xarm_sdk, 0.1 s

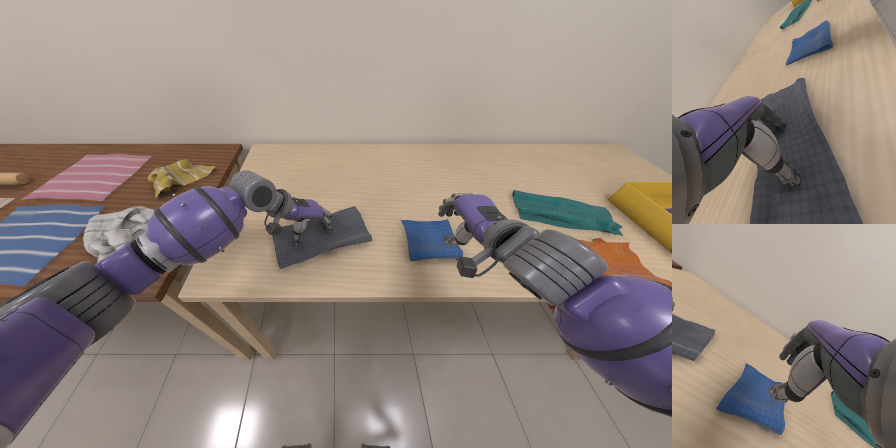R 495 -241 928, 45 1 -90, 90 1 45, 44, tips 15 17 124, 21 76 125, 4 76 125, -12 77 122. L 558 66 816, 1 0 -100, -54 84 -1, 78, tips 12 -2 126, 21 -93 126, 4 -97 125, -13 -94 121. Base. Head 0 48. Camera 171 0 1292, 67 0 -74, 0 -100 0
right.set_servo_cartesian([495.3, -241.5, 928.2, 153.5, -0.2, 90.5])
right.set_gripper_position(387)
right.move_thumb(14.8, 17.3, 124.3)
right.move_index(21.1, 76.1, 125.3)
right.move_middle(3.9, 76.1, 125.4)
right.move_ring(-12.5, 76.8, 121.6)
left.set_servo_cartesian([557.5, 66.0, 816.2, -179.6, 0.4, -147.2])
left.set_gripper_position(693)
left.move_thumb(12.1, -2.2, 126.2)
left.move_index(21.1, -93.4, 126.4)
left.move_middle(3.8, -97.5, 125.5)
left.move_ring(-12.9, -93.6, 121.3)
base.move(0.0, 0.0, 0.0)
head.move(0.1, 48.0)

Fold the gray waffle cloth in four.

right.set_servo_cartesian([495.5, -241.3, 928.3, 153.5, -0.2, 90.5])
right.set_gripper_position(386)
right.move_thumb(15.0, 16.9, 124.3)
right.move_index(21.1, 76.0, 125.3)
right.move_middle(3.9, 76.6, 125.4)
right.move_ring(-12.5, 77.3, 121.6)
left.set_servo_cartesian([551.6, 70.8, 812.3, -179.2, 0.0, -141.3])
left.set_gripper_position(744)
left.move_thumb(15.0, 2.8, 125.2)
left.move_index(21.1, -94.1, 125.9)
left.move_middle(3.8, -97.9, 125.5)
left.move_ring(-13.0, -93.7, 121.3)
base.move(0.1, -0.1, 0.0)
